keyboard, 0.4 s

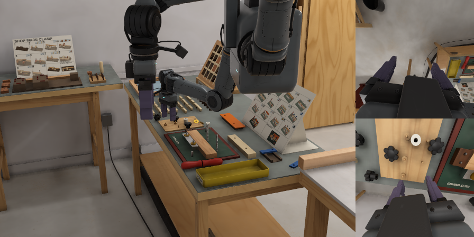R -66 814 2110, 0 100 0, 61 -1 -79, 58. L -83 370 1029, 0 100 0, -3 0 100, 94. Base. Camera 883, -1 36 93, 100 2 0

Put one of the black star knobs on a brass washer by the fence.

R> a37 f1 w80 q6
